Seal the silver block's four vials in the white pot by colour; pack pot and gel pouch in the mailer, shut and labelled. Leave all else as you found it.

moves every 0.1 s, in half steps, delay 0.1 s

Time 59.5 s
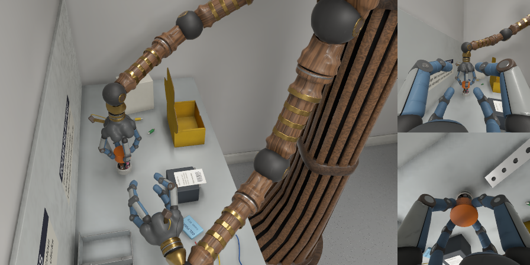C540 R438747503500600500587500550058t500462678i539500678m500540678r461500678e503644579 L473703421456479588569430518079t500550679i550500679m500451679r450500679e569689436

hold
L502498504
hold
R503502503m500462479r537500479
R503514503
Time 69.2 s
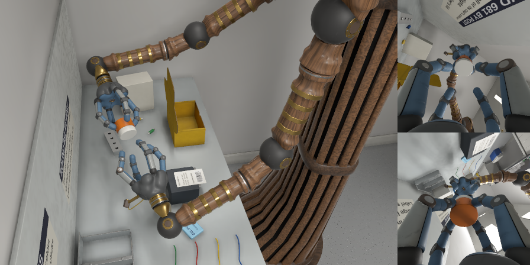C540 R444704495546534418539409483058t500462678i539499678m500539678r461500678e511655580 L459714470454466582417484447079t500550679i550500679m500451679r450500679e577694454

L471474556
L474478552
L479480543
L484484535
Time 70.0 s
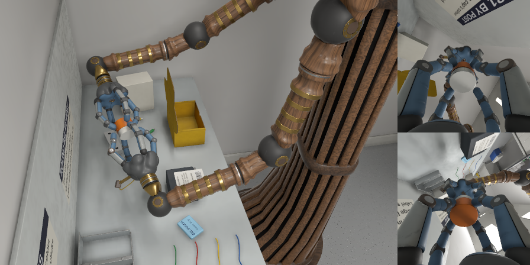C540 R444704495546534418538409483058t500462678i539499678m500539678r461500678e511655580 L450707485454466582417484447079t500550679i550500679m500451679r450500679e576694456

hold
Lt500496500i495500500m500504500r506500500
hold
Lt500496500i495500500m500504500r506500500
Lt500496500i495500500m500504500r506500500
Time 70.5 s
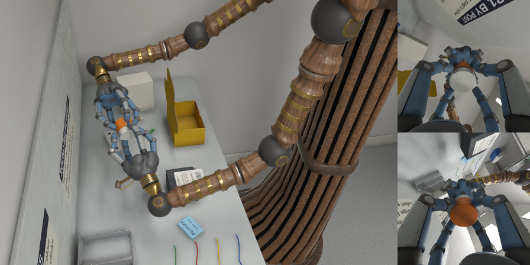C540 R444704495546534418538409483058t500462678i539499678m500539678r461500678e511655580 L450707485454466582417484446073t500546679i546500679m500454679r455500679e576694456

Lt500496500i495500500m500504500r506500500
Lt500496500i495500500m500504500r506500500
Lt500496501i495500500m500504501r506500500
Lt500496500i500500499m500504500r502500499
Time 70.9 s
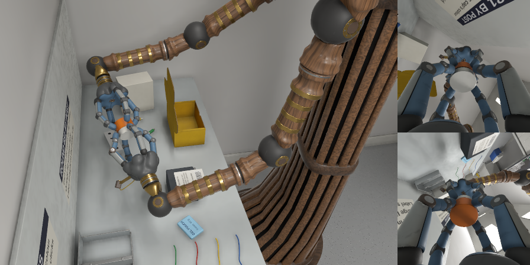C540 R444704495546534418538409483058t500462678i539499678m500539678r461500678e511655580 L450707485454466582417484446064t500542679i542500679m500458679r461500679e576694456

Lt500495500i500500499m500499500r501500499
Lt500497500m500499499
Lt500490496i483500494m500516494r517500494
Lt500481491i469500487m500532486r531500486
Lt500474486i459500479m500541479r540500478
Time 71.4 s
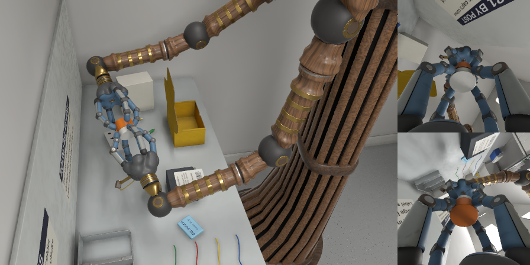C540 R444704495546534418538409483058t500462678i539499678m500539678r461500678e511655580 L450707485454466582417484446058t500537679i541500678m500459678r463500679e576694456

Rt500527487i464500481m499464482r536500481
Li461500480
hold
hold
R503496503516512471500 L503498503482486534500
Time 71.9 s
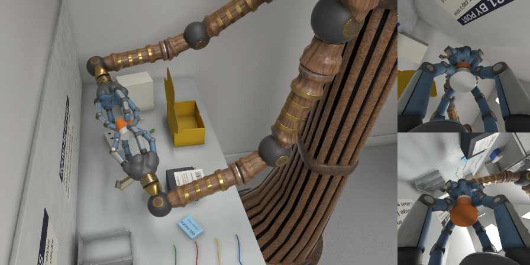C540 R444704495546534418539409483058t500462678i539499678m500539678r461500678e511655580 L450707485454466582417484446056t500537678i539500678m500460678r463500678e576694456

R503496503532524441500e489486500 L502498504463472566500
R505498502537528432500 L501498502458468576500
R505496502537528432500 L503498501456468577500
R505496502537528432500 L503498501456468577500
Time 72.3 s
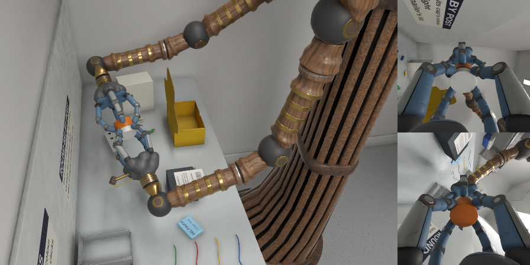C540 R444704495546534418495409459058t500462678i539500678m500539678r461500678e510654581 L450707485454465582447437444056t500537678i539500678m500460678r463500678e576694457

R504496500537528432500 L501498502458468576500
R505498502538528432500 L501500502458468576500
R505498502538528432500 L501500502456468577500i462499480r539499479
R505496502537528432500 L501498502456466577500
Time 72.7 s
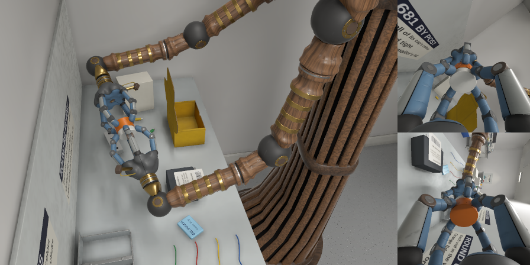C540 R444704495546535418443441443058t500462678i539500678m499540678r461500678e511655580 L450707486454466582507407465056t500537678i539500678m500460678r463500678e576694457

R505496502537528432500 L500496500458466576500
R505496502537528432500e490486498 L500498500458468574500
R505498502537528432500 L500498500458468574500
R503498503537530432500 L501498502458468576500
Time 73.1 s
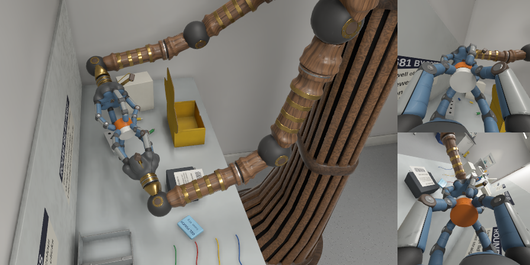C540 R444703495546535418416487447058t500462678i539500678m499540678r461500678e510654580 L450707486454466582557418498056t500537678i539500678m500460678r463500678e576694457

R506498504538528432500 L501498502456468577500
R506498504538528432500 L501496502456468577500
R505498502527522450500 L500496500469476556500
R505500502510510478500 L502496499487488525500
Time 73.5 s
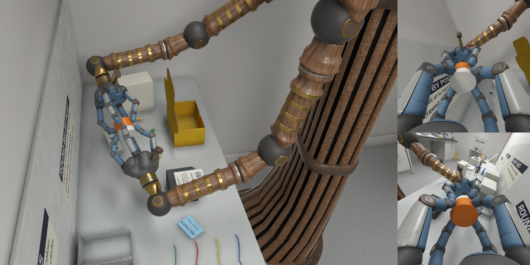C540 R444703495546535418417550475058t500462678i539500678m500540678r461500678e511654580 L450707486454466582589474538056t500537678i539500678m500460678r463500678e576694457

hold
hold
R503498503503500497500 L500496500498498505500
R503500503516512471500 L500496500484486533500
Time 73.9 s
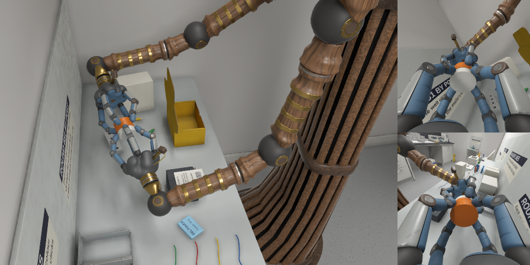C540 R444703495546534418419555478058t500462678i539500678m500540678r462500678e511655580 L450707486454466582589481542056t500536678i539500678m500460678r463500678e576694457

R505500502531522446500 L502496499467474562500
R506500504537526434500 L503496501459468574500i462498480m501539480r539498479
R506498504538528432500e492488501 L502494499459468578500
R506500504538530432500 L503494501459468578500
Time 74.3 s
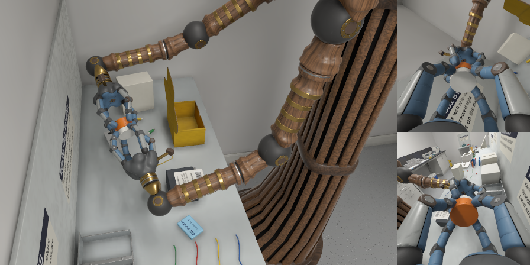C540 R444703495546534418447585505058t500462678i539500678m500540678r462500678e510654580 L450708486454466582576532556056t500537678i539500678m500460678r463500678e576694457

R504502505538528432500 L501494502456468577500
R504502505531522446500 L501494502466474562500
R503500503517512473500t500526487i463502480m497463481r536498481 L502494499484486533500m505538480r539495479
Ri462505480m493463481r534495482 Li463507481m513538480r539487479
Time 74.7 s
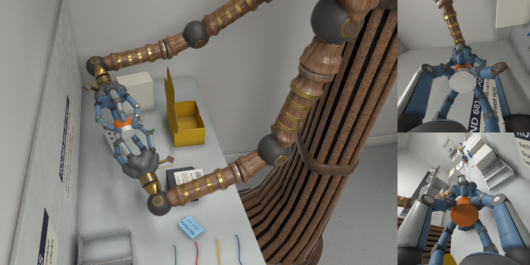C540 R444703495546534418490594533058t500462678i541496678m505539678r463503677e510654580 L449707486454466582538576553055t500536678i537493678m490461678r463508678e576694457

Li464511481m517538480r539484479
R504502505i461507480m490464481r533493482 Li464513481m518537480r539483478
Lt500486494i479504491m509523491r524491490
Lt500499499i497500499m500502499r502500499
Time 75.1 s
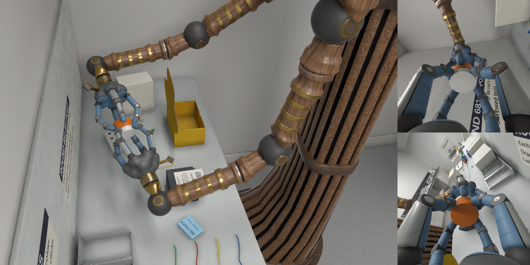C540 R445703495546534418490594533058t500462678i541496678m505539678r463503677e511655581 L449707486453466582537576553055t500536678i538493678m491461678r463508678e576694458

Ri461508479m489464481r533492482 L504496498t500501500i500499500m499499500r499500500
L504498498t500501500i501500500m500498500r499499500
Rm495463481r535495481 L511504485t500500499i502501500m501498500r499497500
R505500502501500497500i465501482m500463481r538498480 L525516457t500500499i503501500m500497500r499498500
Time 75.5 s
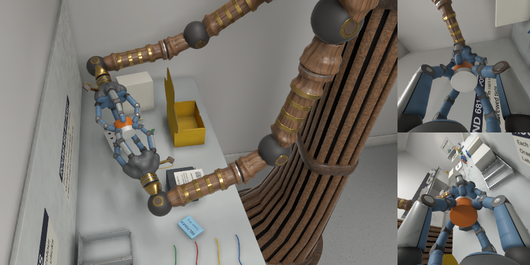C540 R444703495546534418491594534058t500462678i537503677m495540678r460497679e511655581 L450707486454466582536577553061t500541679i539492678m490460678r460510679e576694458

Ri468499483m504463481r539501479 L534520438493500499500t500506499i509503500m504492500r491495499
R503496503i468497483m506463481r539502479 L532514441485502491500t500513500i514505501m507487501r486494500
R511492506503500503500 L523506456481502486500t500518501i518506501m508482501r482494500
R527486517505498507500r540502478 L515500474482500488500t500518501i519505501m506481501r482496501
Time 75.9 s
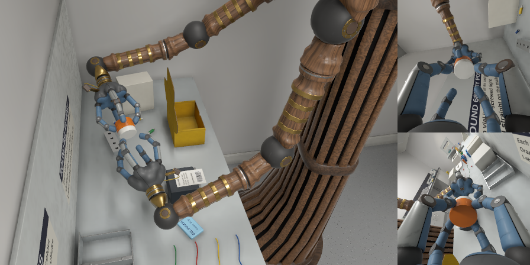C540 R445704495546534418492594534058t500462678i537503677m495540678r459497679e510654581 L455711475453471583538578549074t500547678i546495678m493453678r453505678e578694456

R541480524506498508500 L509496485485500489500t500514500i516503500m503485500r485497500
R546478526506498508500 L508494488485500491500t500509500m502491500
R546478526506498508500i467497483m504463481 L507494486485502491500
R551474528507496510500 L506494484484502487500
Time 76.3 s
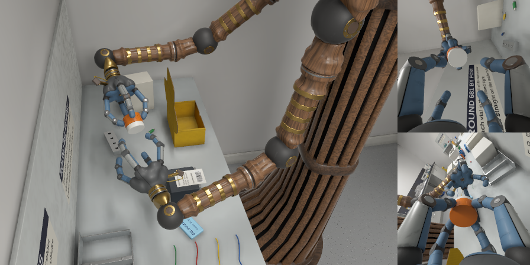C540 R453700500544542421486591540058t500462678i537502677m496540678r460498679e520664588 L458711469451488586546580538113t500567679i566500679m499434679r434501679e582695456

R564468534510494513500m504463481r539502479e549536538 L506490482478500483500
R574464541511494515500 L507488480473500481500
R583460547511494517500 L507486480469500478500
R593456550514492518500 L507486480466500475500
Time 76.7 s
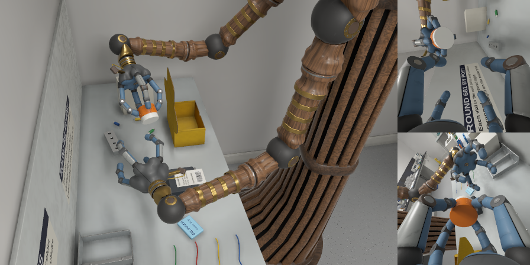C540 R467693508541553425474585546058t500462678i538501678m498540678r460499678e532674596 L458710465451510587557579523114t500567679i567500679m500433679r433500679e583695456

R598454552517490519500i466497481m503463481r538502479 L507484475463498474500
R599454556519490518500 L506484474463498474500
R590460553515490515500e540516529 L503486477466498475500
R570472547514490512500e520500552 L504488483473500481500
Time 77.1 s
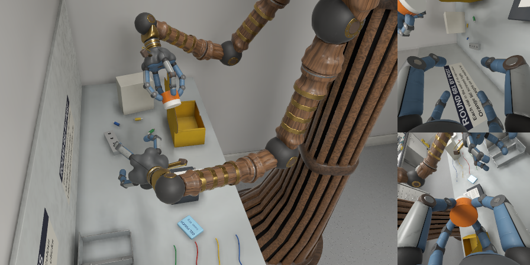C540 R487684520534568435460573555058t500462678i538500678m499540678r461500678e548683599 L460708459455542579572570504114t500567679i567500679m500433679r433500679e581695455

R555480544513490510500e508490564 L503490488476500484500
R553482543510490509500e506486567 L502490488478498483500
R555486548510492509500e513484573 L503490486476498484500
R558490556513492510500e516482578 L506490484473498483500
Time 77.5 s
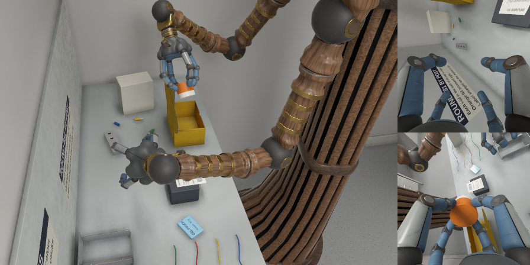C540 R498680528531575442451565558058t500462678i539500678m500540678r461500678e553683611 L460707455460559570579560494114t500567679i567500679m500433679r433500679e577694454

R561492561514490512500e519478581 L506488484473498481500
R560496570514490513500e523474586 L506490482470498480500e467490484
R559502577516490513500e529470590 L505488481467496479500
R544508564515490509500e524470577 L504490483473496483500
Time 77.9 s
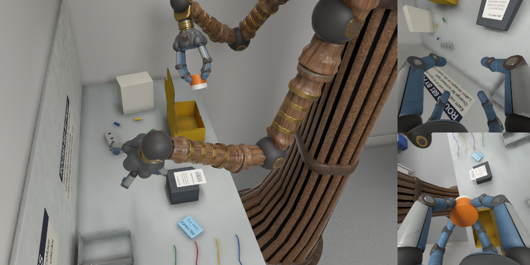C540 R512679543524585453440551562058t500462678i539500678m500540678r461500678e560680628 L461706450470580552588544483114t500567679i567500679m500433679r433500679e571692452

R523512540510492504500e510472554 L502492490482498488500
R512514523508494503500i464499481m500463481r537500480e500474541 L501496493487500490500
R508514518506496504500e499476539 L501496493491500493500e487496484
R508512518506496504500e500476537 L504496494491500493500e494496474
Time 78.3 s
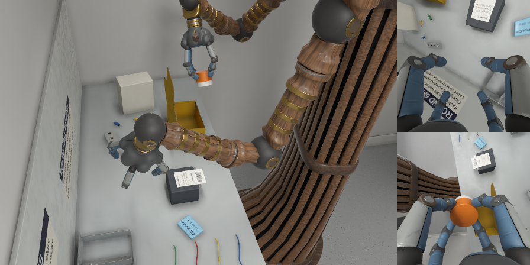C540 R517682552521589460435543562058t500462678i539500678m500540678r461500678e565675641 L462705448477588541592533480114t500567679i568500679m500433679r433500679e566691450

R510510519506496504500e501476534 L503494492489498494500e494492466
R510510519506496504500e502476536 L502494495489498494500e496490458
R508516518506496504500e500472537 L503496492489498494500e496490450
R501526517507496506500e497466540 L505498491488498492500e497486441
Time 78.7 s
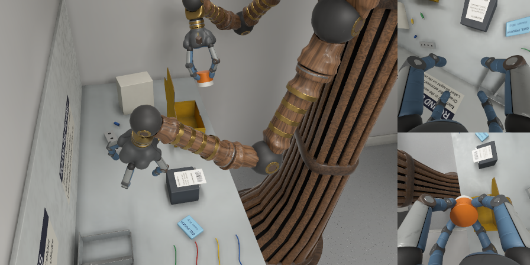C540 R518684556520591464432539562058t500462678i539500678m499540678r461500678e566670649 L462704446480592534594528478114t500567679i568500679m500433679r433500679e565690443

R496536517509496507500e494462544 L507498491485498491500e494482433
R494538518509496507500e490458543 L507498491485498489500e492476430
R493538518509494507500e488456540 L507498491485498489500e488472429
R485556521511492511500e488466529 L510500487482498488500e485464419
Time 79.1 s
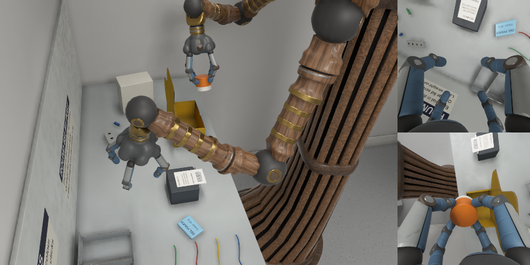C540 R517693560516595472428531562058t500462678i539500678m499540678r461500678e565662658 L463704443487597521596517478114t500567679i568500679m500433679r433500679e565686430

R475584523516490513500e491482515 L517506484476498484500e480452402
R468602527520490516500e488492503 L531520480476496484500e490456415
R463608526522488517500e486496497 L546538481480492489500e518482455
R465604526521488515500e482498493 L558554489488492492500e545510494
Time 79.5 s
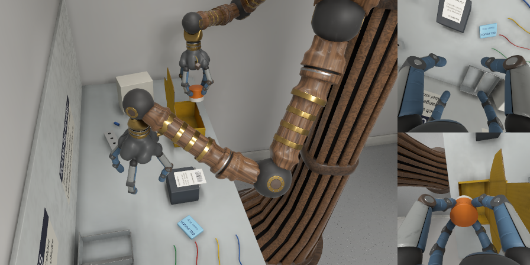C540 R510713566508599485421516559058t500462678i539500678m499540678r461500678e563657662 L468708439497600503598503479114t500567679i567500679m500433679r433500679e563678412

R471594525519490514500e478500490 L562562493496494495500e563528521
R474582522518490512500 L565564494499494498500e574536536
R484550513512494508500 L561560496500494500500e572528526
R495516504 L555556496500496500500e563506491
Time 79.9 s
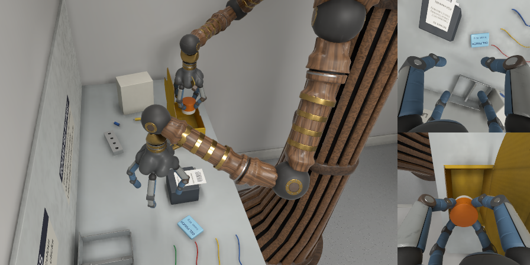C540 R503733572501600500416501554058t500462678i539500678m499540678r461500678e558656660 L482722437499600500599501485114t500567679i568500679m500433679r433500679e577683415

L556558494499496498500e557484454
L566568492501494497500e560464425
L575578492502492499500e561446407
L581582492502492499500e550432398
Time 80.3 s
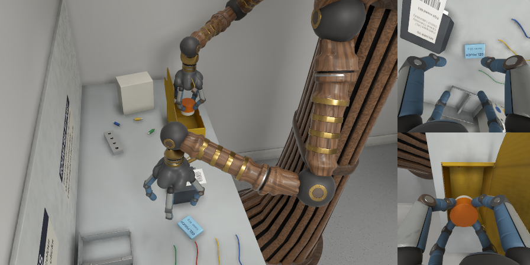C540 R503734572500600500416500554058t500462678i539500678m499540678r461500678e558656660 L493735436499600499599501488114t500567679i568500679m500433679r433500679e592681407

L581582492502492499500e534424401
L556556494e514446435
L523518497e500478474
Le493496494
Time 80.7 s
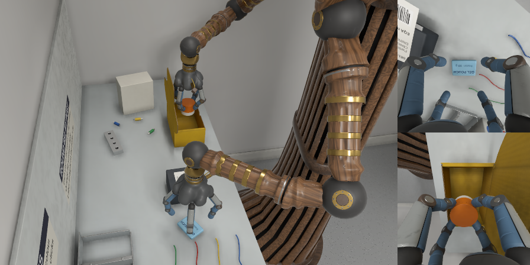C540 R503734572500600500416500554058t500462678i539500678m499540678r461500678e558656660 L509751434499600499600501493114t500567679i568500679m500433679r433500679e602667388

hold
hold
hold
hold
L500500500
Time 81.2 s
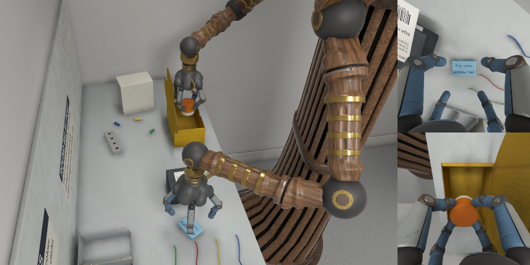C540 R503734572500600500416500554058t500462678i539500678m499540678r461500678e558657660 L509751434499600500600500493114t500567679i568500679m500433679r433500679e601666387

L500500500
hold
hold
R494532496498500501500 L502526499e478484483
R488564492498502501500 L500552500e457470470
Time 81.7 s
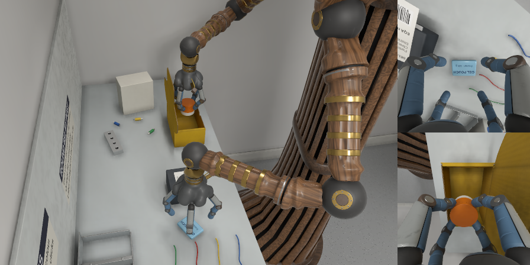C540 R503734572500600500416500554058t500462678i539500678m499540678r461500678e558657660 L509751434499600500600501493114t500567679i568500679m500433679r433500679e601666387

R491574495 L499560498501502497500e455474476
R497570499 L500552500e471492493
R502566499 L503544501e489506505
R503560501 L505536502
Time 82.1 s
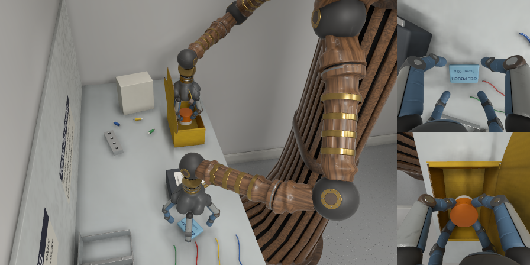C540 R500749571500600500416500555058t500462678i539500678m499540678r461500678e559661655 L508764434501600500600499492114t500567679i568500679m500433679r433500679e593662383

R504546500 L504520500
R503530501
R501514502
hold
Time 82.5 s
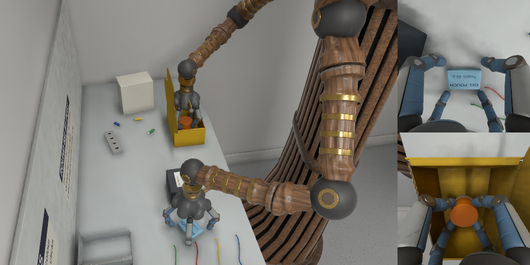C540 R501760570500600500416500554058t500462678i539500678m499540678r461500678e560664653 L508769434501600500600499492114t500567679i568500679m500433679r433500679e593663384

hold
Rt500520491i472499487m501471487r528501487 Lt500497500i497500500m500503500r503500500
Rt500507498i490500497m500490497r510500497 Lt500495500i495500500m500505500r505500500
Rt500499500i501500500m500501500r499500500 Lt500495500
Rt500499500r499500500 Lt500495500i495500500m500505500r505500500
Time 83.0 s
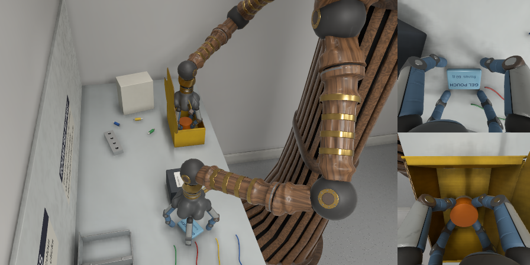C540 R501761570500600500416500554059t500462678i539500678m500540678r461500678e560664653 L508769434501600500600499492110t500565679i566500679m500435679r435500679e593663384

Rt500498499i501500499m500501499r499500499 Lt500495500i495500500m500505500r505500500
Rt500498499i501500499m500501499r498500499 Lt500495500i495500500m500505500r505500500
Rt500497500i503500500m500503500r497500500 Lt500495500i495500500m500505500r505500500
Ri503500500r497500500 Lt500495500i495500500m500505500r505500500
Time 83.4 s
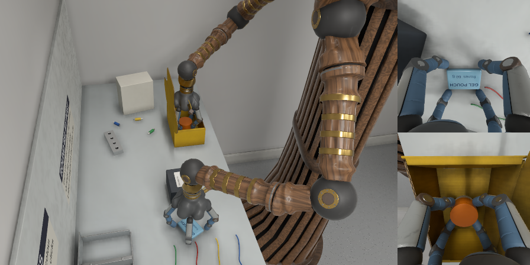C540 R500761570500600500416500554065t500459678i542500678m500543678r458500678e560664653 L508769434501600500600499492097t500558679i559500679m500441679r441500679e593663384

Rt500498500i502500500r499500500 Lt500495500i495500500m500505500r505500500
Rt500498500r499500500 Lt500495500i495500500m500505500r505500500
Ri501500500 Lt500501500i495500500m500505500r500499500
Ri501500501r499500501 Lt500497499i495500499m500505499r505500499
Rr499500501 Lt500491498i488500497m500513497r513501497
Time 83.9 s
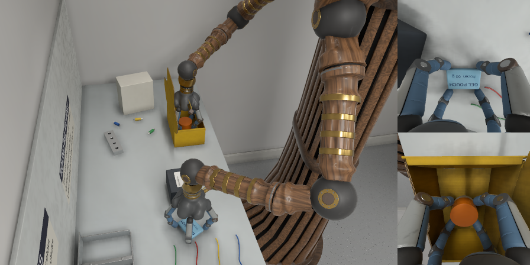C540 R501761570500600500416500554070t500456678i544500678m500545678r456500678e560664653 L508769434501600500600499492089t500554679i554500679m500446679r445499679e593663384

Lt500485496i481499494m501519494r521501494
Rt500499500 Lt500485496i480499494m501520494r521501494
L501498502i481497494m503518494r520503494
Li483496495r519505494
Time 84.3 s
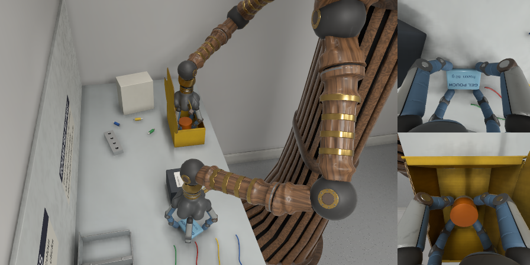C540 R501761570500600500416500554070t500455678i545500679m500545678r455500679e560664653 L508769434501600500600499492081t500551678i550502678m498450678r448497678e593663384

Li483495495m504517495r519506494
Lr519507494
hold
hold
R502500499 Li483493495m505517495r519508494
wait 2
Li483493495m506517495r519510494
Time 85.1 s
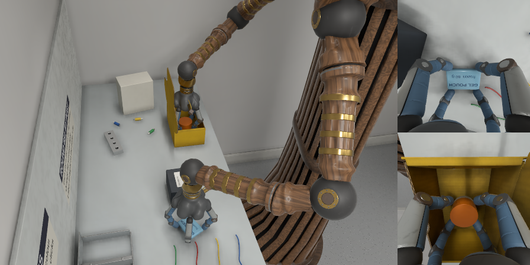C540 R500761570500600500416500554071t500455678i545500679m500545678r455500679e560664652 L508769434501600500600499492081t500551678i550502678m498450678r449498678e593664384

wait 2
R503470501 L503472501t500487496i483492495m507517495r519511494
R503438501 L501444502
R506426504 L493428505
R511426506e494476522 L488422512i483491495m508517495r519512494
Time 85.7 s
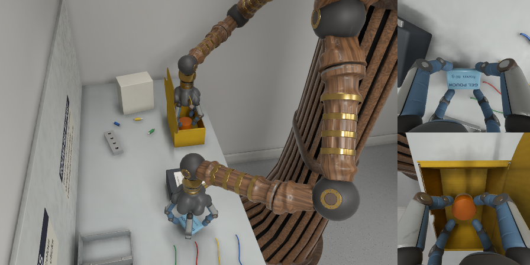C540 R501752570499600500416500554071t500455678i545500679m500545678r455500679e560663654 L508761434500600500600500492081t500551678i550502678m498450678r448498678e594662383

R525422509e498474527 L479414517
R538420512e511474530 L472406521
R546420517e520476533 L469402524
R549422525e524472537 L469402524i483490495m509517495r519513494
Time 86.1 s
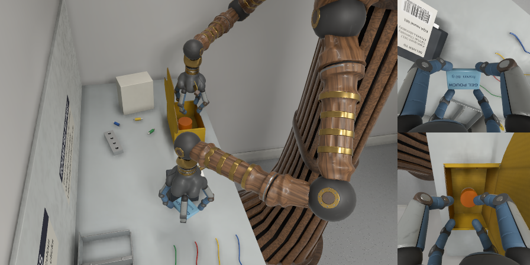C540 R507735572499600499416499554071t500455678i545500679m500545678r455500679e561657660 L503741438500600500600500492081t500551678i550502678m498450678r448498678e589658380

R553426528e526470537 L469404524
R551430528 L473410522
R532458519 L484444513
R511486506 Li483489495m510517495
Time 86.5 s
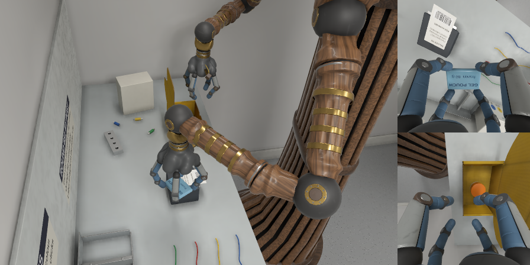C540 R517719578499600499416499554071t500454678i545500679m500545678r455500679e568651669 L496722443500600500600500492081t500551678i550501678m498450678r448499678e580656379

L500500500
R502500499
hold
hold
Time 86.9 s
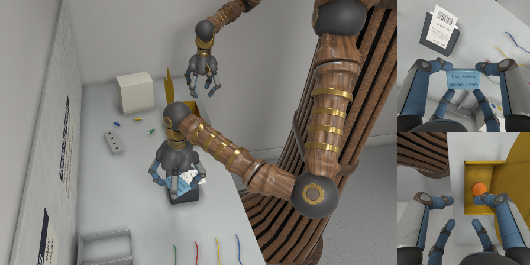C540 R517719578500600500416500554071t500454678i545500679m500545678r455500679e568650669 L496721443501600500600499492081t500551678i550501678m498450678r448499678e578655379

Li483488495m511517495
hold
L503500501
hold
hold
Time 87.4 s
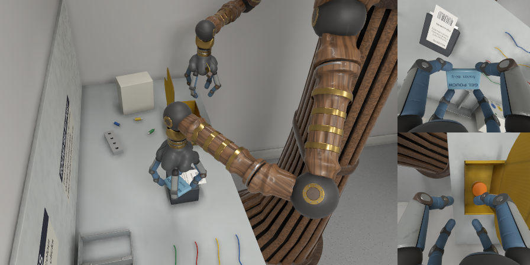C540 R517719578500600500416500554071t500455678i545500679m500545678r455500679e568650669 L496721443501600500600499492081t500551678i550501678m498450678r448498678e578655379

Li483488494m512517495
B498499500
B490497499
Lt499487496m513517494 B478494499
B467491498
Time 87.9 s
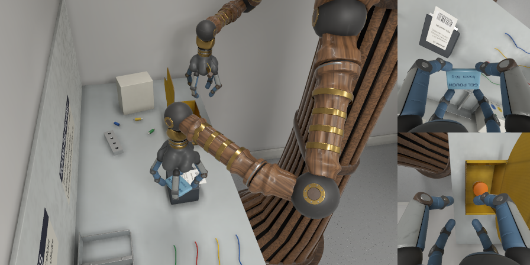C540 R518719578500600500416500555071t500455678i545500679m500545678r455500679e570650670 L497722443501600500600499492081t500551678i550501678m498449678r448498678e580655380

L512492503499500503500 B457488497
B449485496
B443483496
B440483496
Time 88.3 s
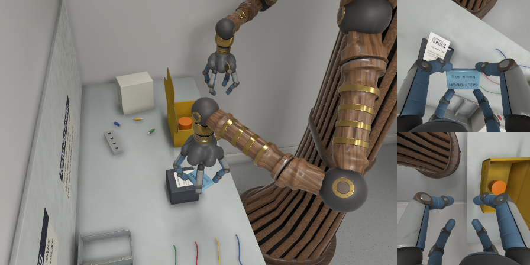C540 R541719585500600500417500555071t500455678i545500679m500545678r455500679e590650675 L518721450500600500600500491081t500551678i551501678m498449678r448498678e597655385

B439483496
B440483496
B442483496
B447485496
